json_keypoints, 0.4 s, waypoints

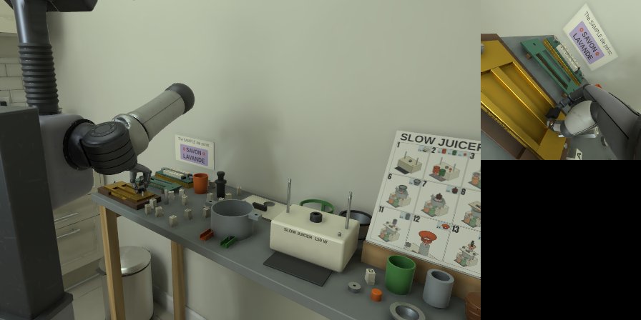R 433 23 880, 0 -1 -100, 94 -35 0, 12, tips 13 22 104, 13 54 105, 6 38 53, -9 36 47. Base. Camera -548 -673 1331, 91 30 -28, 32 -95 2
{"arm": {"points": [433.3, 23.7, 1000.0, 418.6, 28.4, 879.9, 448.2, 17.5, 880.0], "thumb": [12.6, 22.0, 104.0], "index": [13.0, 54.5, 105.3], "middle": [5.6, 37.8, 52.9], "ring": [-8.5, 35.8, 46.8]}, "base": [0.0, 0.0, 0.000]}

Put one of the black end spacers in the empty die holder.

{"arm": {"points": [434.2, 15.7, 1019.4, 413.8, 21.7, 899.3, 454.4, 8.1, 899.4], "thumb": [12.7, 16.0, 104.0], "index": [13.0, 65.7, 105.2], "middle": [5.7, 36.6, 59.2], "ring": [-8.5, 35.2, 51.6]}, "base": [0.0, -0.1, 0.000]}
